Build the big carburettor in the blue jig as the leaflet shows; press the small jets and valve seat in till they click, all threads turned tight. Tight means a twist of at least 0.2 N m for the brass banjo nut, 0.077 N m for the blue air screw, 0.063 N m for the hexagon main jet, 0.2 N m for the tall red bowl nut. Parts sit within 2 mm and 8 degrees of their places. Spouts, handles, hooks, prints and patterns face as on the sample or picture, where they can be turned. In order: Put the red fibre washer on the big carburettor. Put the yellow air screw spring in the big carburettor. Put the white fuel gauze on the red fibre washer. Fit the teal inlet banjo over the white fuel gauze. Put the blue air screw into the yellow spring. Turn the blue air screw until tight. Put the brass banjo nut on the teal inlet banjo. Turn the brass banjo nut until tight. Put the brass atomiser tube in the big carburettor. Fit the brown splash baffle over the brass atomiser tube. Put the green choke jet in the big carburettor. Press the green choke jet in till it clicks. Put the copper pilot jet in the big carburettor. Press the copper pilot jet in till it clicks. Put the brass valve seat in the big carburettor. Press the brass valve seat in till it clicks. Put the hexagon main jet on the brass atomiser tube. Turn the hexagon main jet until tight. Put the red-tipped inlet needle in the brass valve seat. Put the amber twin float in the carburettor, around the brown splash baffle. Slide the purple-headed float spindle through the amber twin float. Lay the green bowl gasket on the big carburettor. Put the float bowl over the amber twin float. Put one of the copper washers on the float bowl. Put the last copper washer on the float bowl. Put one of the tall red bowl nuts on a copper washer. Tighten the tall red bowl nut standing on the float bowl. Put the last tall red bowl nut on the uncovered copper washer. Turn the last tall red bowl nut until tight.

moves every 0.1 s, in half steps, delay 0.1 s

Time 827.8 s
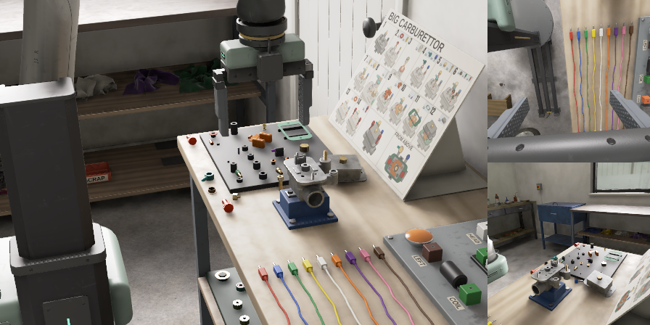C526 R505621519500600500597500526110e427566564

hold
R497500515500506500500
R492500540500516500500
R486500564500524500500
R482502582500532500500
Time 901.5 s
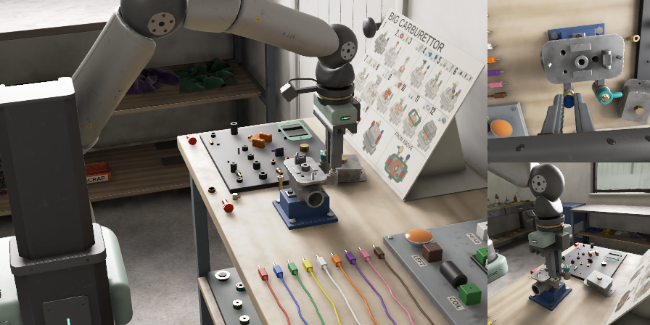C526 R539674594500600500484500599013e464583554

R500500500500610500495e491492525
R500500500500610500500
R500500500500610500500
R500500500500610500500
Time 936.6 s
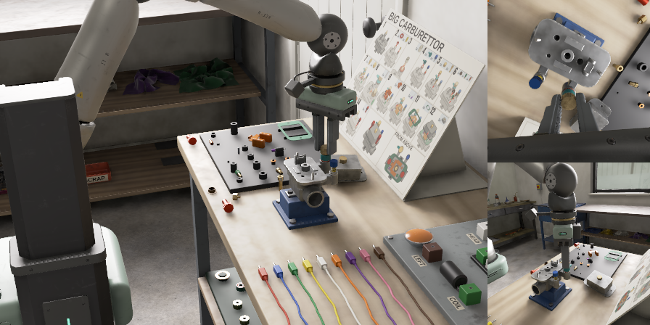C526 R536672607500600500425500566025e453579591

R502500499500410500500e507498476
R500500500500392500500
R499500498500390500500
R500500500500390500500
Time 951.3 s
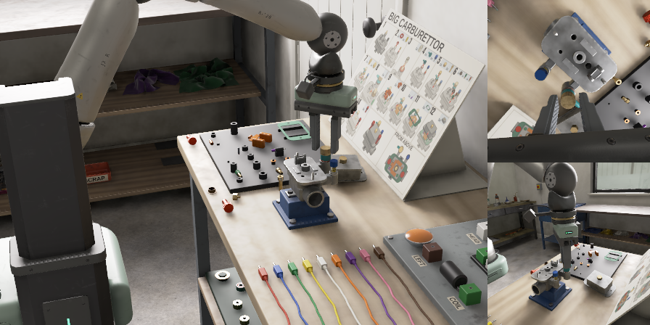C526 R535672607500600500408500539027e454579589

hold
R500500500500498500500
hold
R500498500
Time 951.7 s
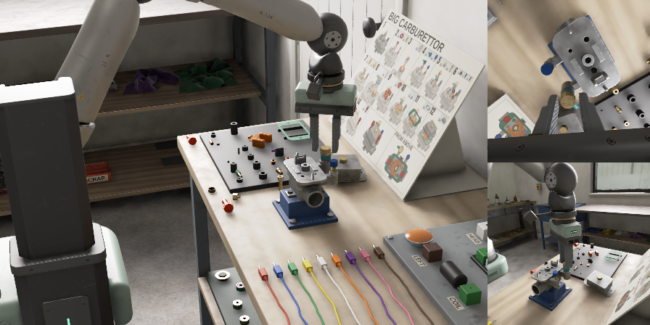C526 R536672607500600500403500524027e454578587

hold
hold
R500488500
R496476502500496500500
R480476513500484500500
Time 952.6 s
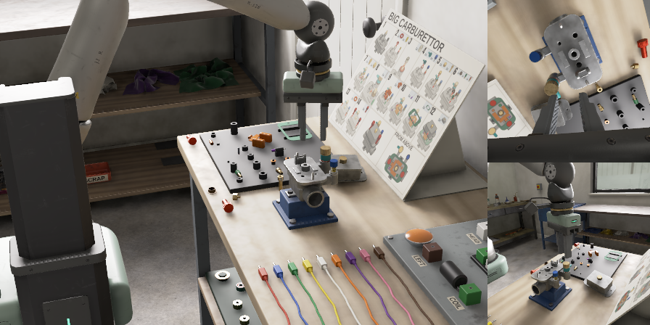C526 R528667611500600500400500507027e448575586

R452522532500466500500
R458534527500466500500
R467546522500466500500
R476556515500466500500
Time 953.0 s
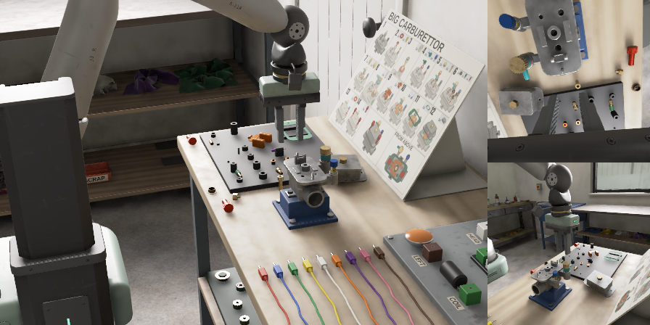C526 R518672618500600500402500481027e443573586

R485558510498466501500
R492554506501470502500
R496548502501476502500
R499536498500484500500
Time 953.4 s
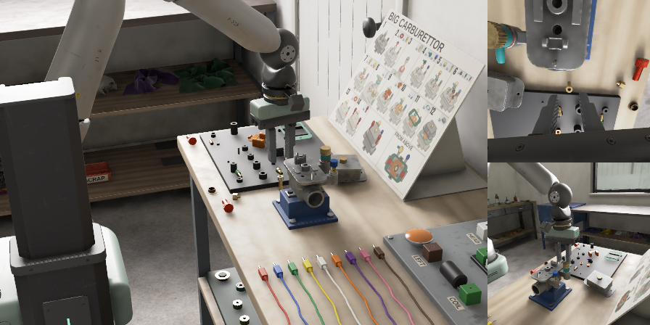C526 R514684621500600500410500457027e447575589

R500524500500492500500
R498512501
hold
R500500500
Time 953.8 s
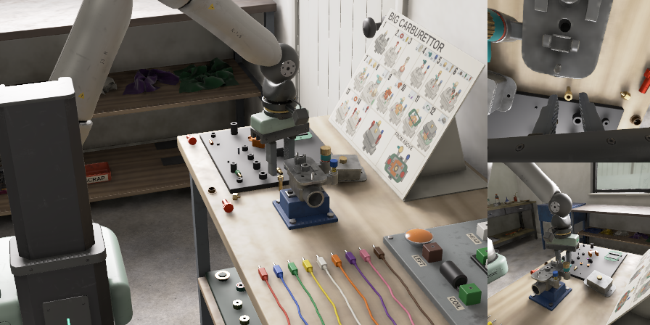C526 R514690621499600500413499450027e449576590

hold
hold
hold
R500510500
R498520501e511506499
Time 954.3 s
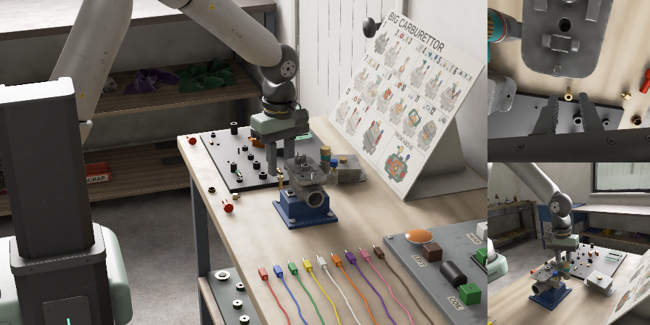C526 R514690621499600500413500450027e449576590

R498520501
R500512500
R501506502
hold
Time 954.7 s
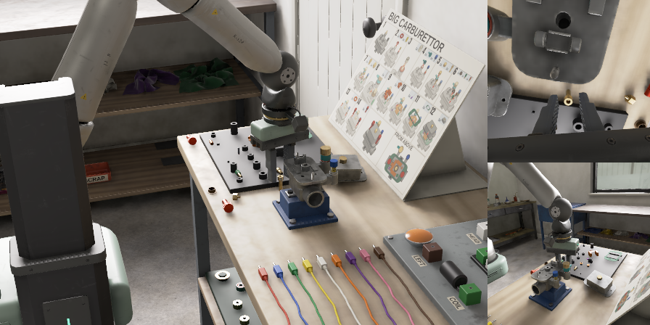C526 R514694621499600500413499450027e451578590

hold
R500500500499498498496
hold
R500500500500500500496
hold
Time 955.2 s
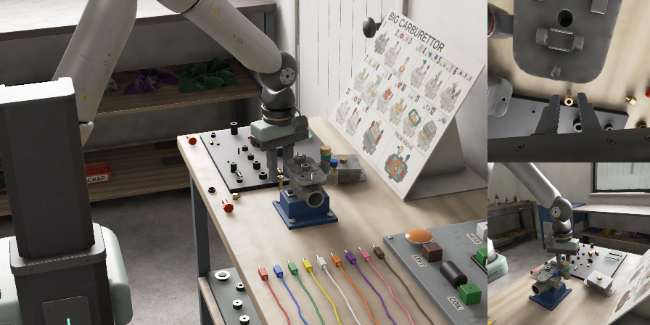C526 R514694621500600500414500449023e451578590

R499500498500500500496
hold
R500500500500500500496
hold
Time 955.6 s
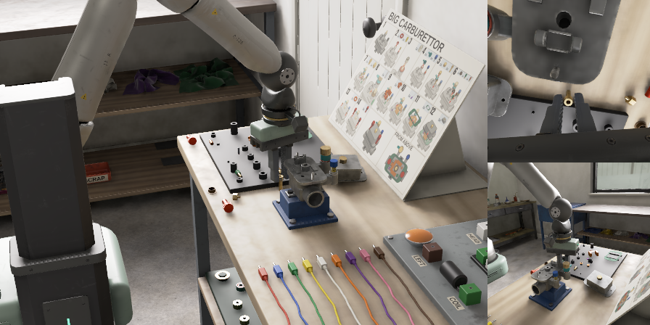C526 R514694621500600500414500449015e451578590

R500500500500500500497
hold
R500500500500500500497
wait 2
R500492500
R500480500500496500500
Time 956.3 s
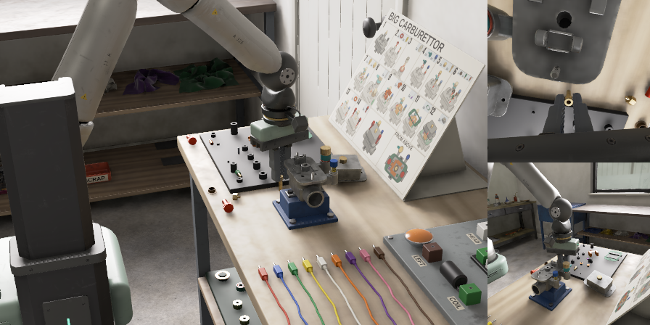C526 R514694621500600500414500449011e451578590

R500466500500490500500
R502454499500482500500
R503442496500474500500
R503432494500468500500
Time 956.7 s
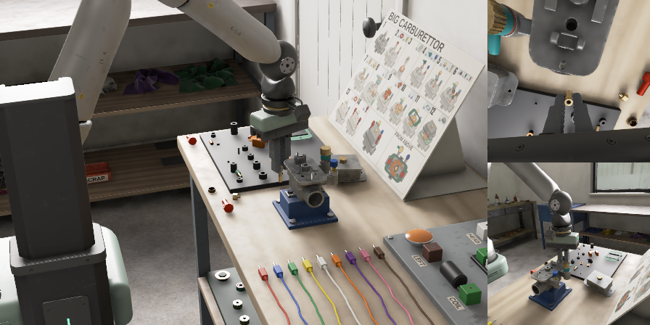C526 R514687621500600500418500443011e448576588

R505426488500466500500
R509426482500466500500
R513430473500466500500
R516440462501466502500
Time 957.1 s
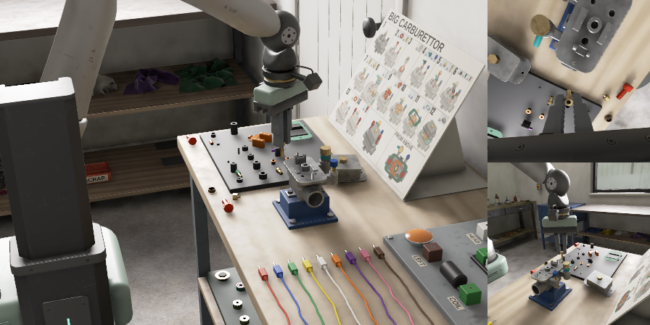C526 R515671618501600500435500424011e442572583

R525458448501466502500
R529476439498466501500
R530490437498468501500
R527502440500472500500
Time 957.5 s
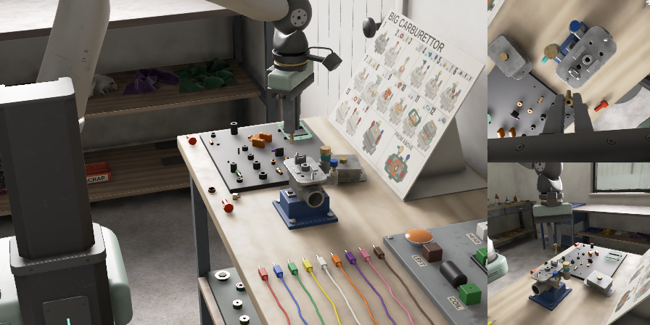C526 R520662607500600500457500410011e441571579

R522510452500478500500
R514514467499482498500
R508516485499490498500e510502490
R502516495500496500500
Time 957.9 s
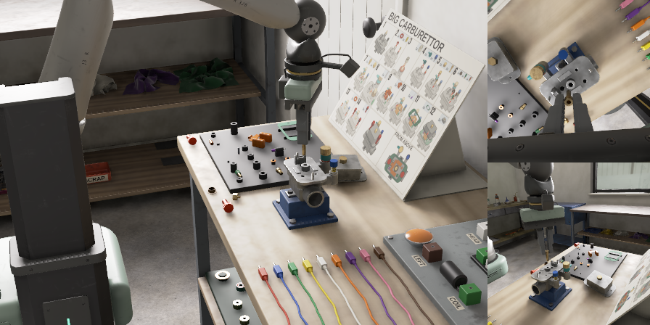C526 R525663597500600500473500404011e443571576

R500510500
hold
hold
hold
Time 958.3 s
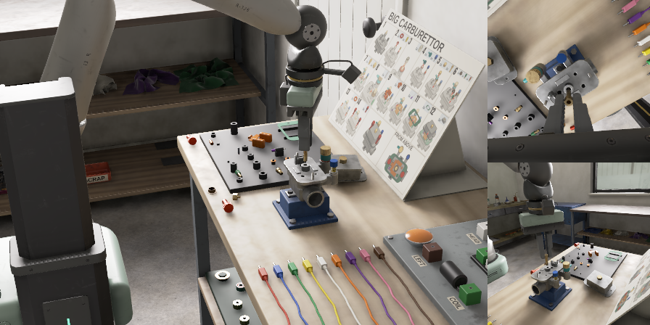C526 R525665596500600500475500403011e444572575

R500504500
R500510500
R500510500
R500506500
R500504500
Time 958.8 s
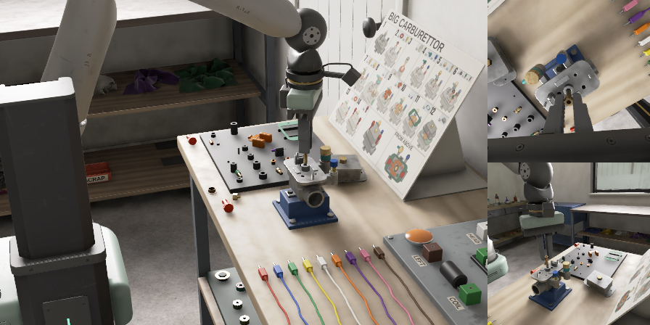C526 R525667596500600500475500403011e445572576

R500506500
R500506500
R500506500
hold
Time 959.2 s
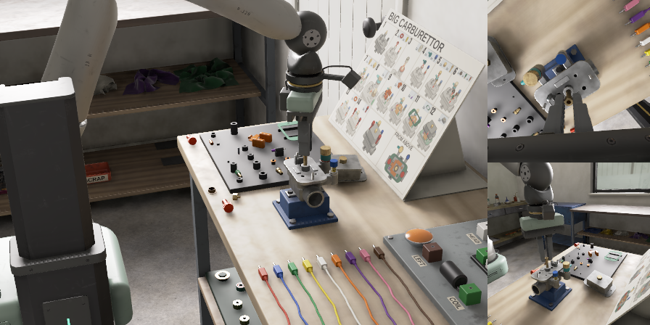C526 R525668596500600500475500403011e445572576

hold
hold
R500504500
R500510500
R500516500
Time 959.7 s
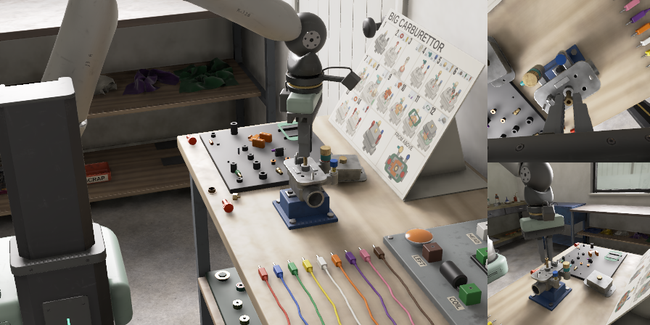C526 R525669596500600500475500403011e445572576

R500520500
R500518500
R500512500
R500508500
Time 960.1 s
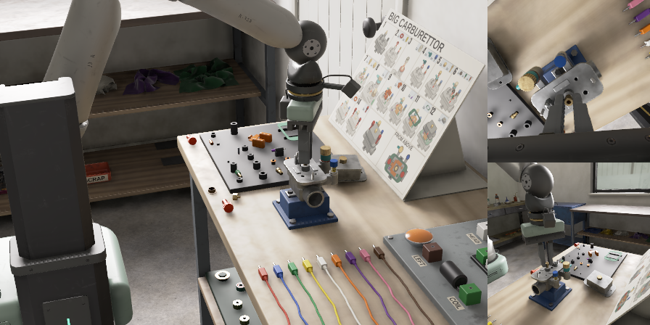C526 R525673596500600500475500403011e447573576

R500506500
hold
R500500500500500500506
hold
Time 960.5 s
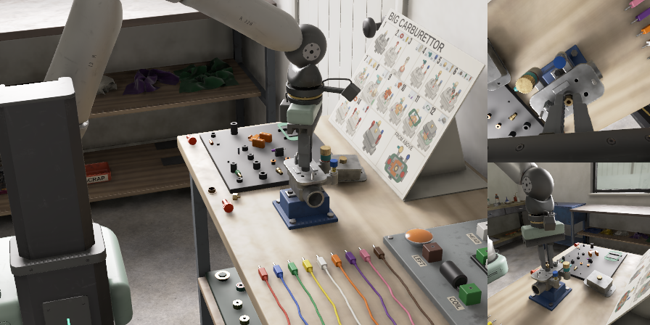C526 R525674596500600500475500403011e447573576

R500498500
hold
hold
hold
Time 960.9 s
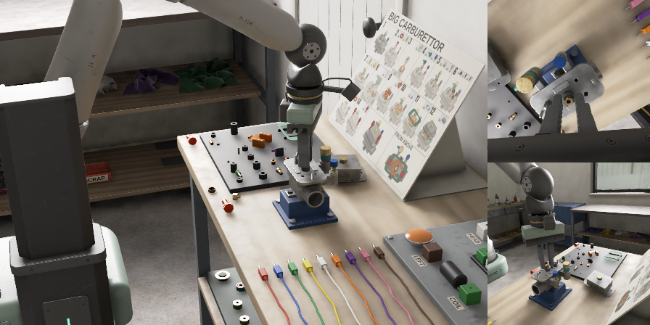C526 R525674596500600500475500403017e447573576

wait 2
R500490500
R498478501
R489470506500498500500
R473470514500494500500
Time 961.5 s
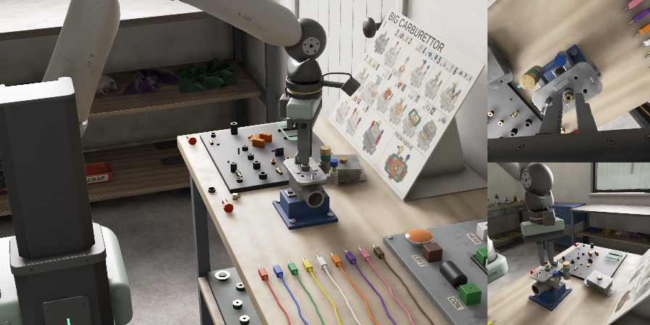C526 R525670597500600500475500403017e446573576

R451492528500492500500
R432516538500490500513
R424534540500490500500
R422542541500490500500
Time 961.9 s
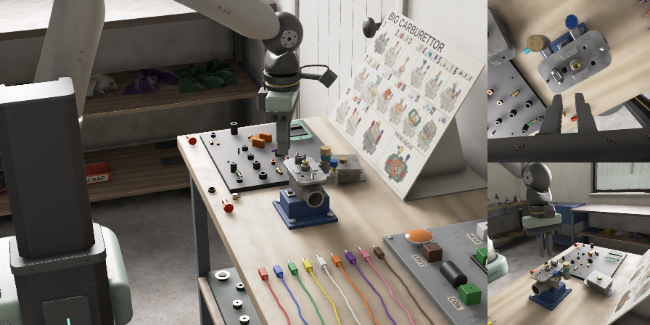C526 R513670603500600500482500402029e439570576

R424546540500488500500
R425546542500488500500
R424546540501488502500
R424546540501490502500
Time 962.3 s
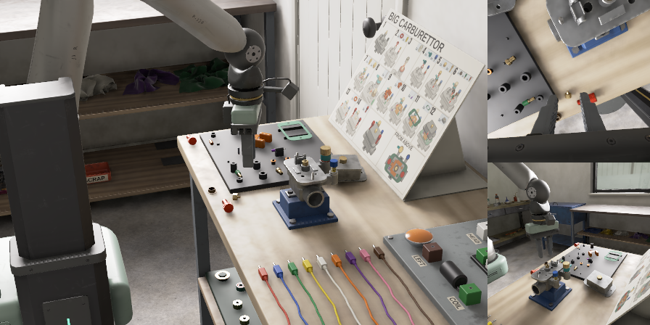C526 R496681612501600500490500400030e432568577

R429546537500490500500
R437544536500490500500
R453540527500492500500
R468532517500494500500
